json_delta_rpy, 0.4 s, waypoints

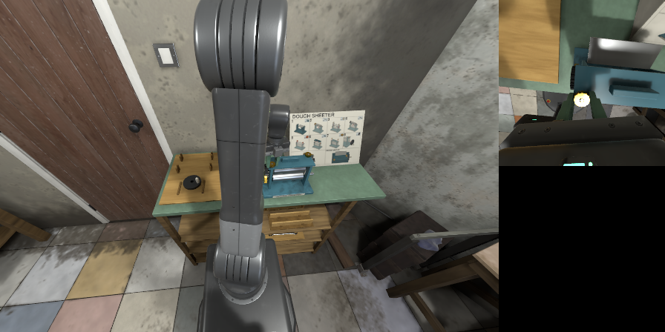R 422 -153 186, 0 0 -100, 20 -98 0, 28. Base. Head -5 44. Camera -87 -8 684, 71 -7 -70, -9 -100 0

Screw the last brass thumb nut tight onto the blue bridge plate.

{"arm": {"position": {"x": -0.3, "y": -1.2, "z": 2.5}, "rotation": {"roll": -0.2, "pitch": 0.1, "yaw": -8.2}, "grip": 0.39}, "base": {"forward": -0.1, "left": 0.0, "turn_left": 0.0}}
